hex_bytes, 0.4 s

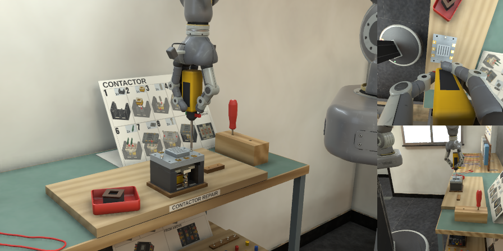R 18 221 1078, -3 100 2, -70 -3 71, 35, tips 0 -20 174, 30 10 174, 0 38 178, -30 9 174. Base. Camera 1321, 0 25 97, 100 -1 0

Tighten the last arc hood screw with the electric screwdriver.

82580B7357FD7F67FEDE7800800800800800800800800800800800800800800800
